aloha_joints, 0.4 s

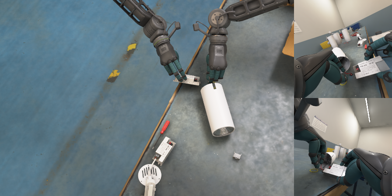R joints 39 11 -95 72 -73 -33 146, 476 178 40, 35 65 -67, 70 29 65, 34, tips 16 22 124, 24 71 125, 7 71 125, -10 43 56. L joints 22 59 -73 114 -21 -69 118, 451 276 38, 36 -3 -93, -82 -48 -30, 4, tips 15 -33 124, 16 -61 125, 6 -43 75, -10 -40 66. Torso joints 409. Base. Camera 1242 498 1352, -42 -27 -87, -42 90 -8
[0.376, 1.023, -1.272, 1.994, -0.368, -1.205, 2.066, 0.04, 0.015, -0.033, 0.124, 0.016, -0.061, 0.125, 0.006, -0.043, 0.075, -0.010, -0.040, 0.066, 0.679, 0.197, -1.654, 1.260, -1.275, -0.571, 2.544, 0.36, 0.016, 0.022, 0.124, 0.024, 0.071, 0.125, 0.007, 0.071, 0.125, -0.010, 0.043, 0.056, 0.409, 0.000, 0.000, 0.000]

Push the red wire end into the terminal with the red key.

[0.447, 0.990, -1.361, 1.966, -0.419, -1.252, 1.838, 0.05, 0.015, -0.033, 0.124, 0.016, -0.062, 0.125, 0.006, -0.043, 0.074, -0.010, -0.040, 0.066, 0.682, 0.215, -1.650, 1.280, -1.270, -0.567, 2.538, 0.20, 0.019, 0.052, 0.115, 0.022, 0.056, 0.121, 0.006, 0.058, 0.120, -0.010, 0.043, 0.056, 0.409, 0.000, 0.000, 0.000]
